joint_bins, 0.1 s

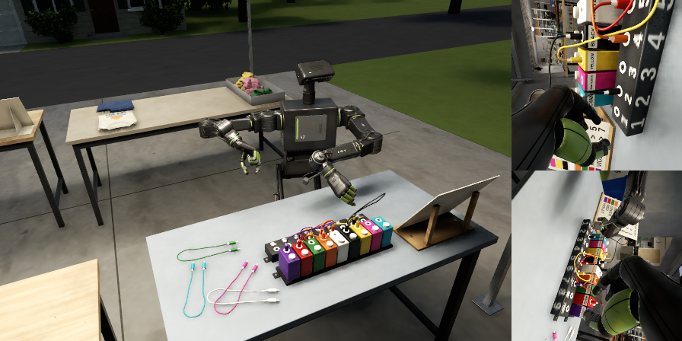R joints 85 80 -64 105 116 -59 -83, 496 -329 229, 70 1 -71, 0 100 1, 13, tips 15 27 124, 15 66 125, 7 43 74, -10 40 66, -21 39 60. L joints 88 5 -92 75 36 -108 47, 581 82 107, 0 71 -71, -100 0 -1, 13, tips 15 -27 124, 15 -67 125, 6 -44 74, -10 -40 66, -22 -39 60. Torso joints 358. Base. Camera 1755 -349 935, -87 3 -49, 5 100 -4

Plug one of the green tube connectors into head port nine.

128 128 128 127 129 128 127 34 128 128 128 128 128 128 128 128 128 128 128 128 128 128 128 128 127 128 127 128 128 128 35 128 128 128 128 128 128 128 128 128 128 128 128 128 128 128 128 129 125 128
